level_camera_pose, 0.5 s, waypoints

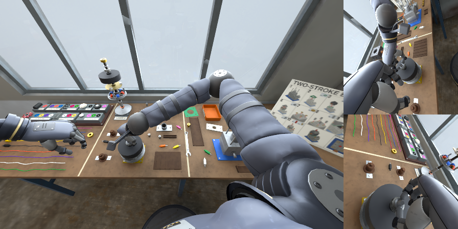R -206 488 301, -1 100 0, -81 -1 59, 10, tips 17 29 107, 18 63 109, 6 45 65, -10 42 57, -22 42 52. L -334 366 198, 0 100 0, -85 0 -52, 14, tips 15 -26 125, 15 -68 126, 6 -44 74, -10 -40 66, -22 -39 59. Base. Head -24 45. Camera 1389, 0 71 71, 100 0 0
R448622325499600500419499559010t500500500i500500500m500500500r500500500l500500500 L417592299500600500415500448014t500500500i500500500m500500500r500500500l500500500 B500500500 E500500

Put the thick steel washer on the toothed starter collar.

R448622325499600500419499559012t500498500i500502500l501500500 L417592299500600500414500448014m500501500r500500499
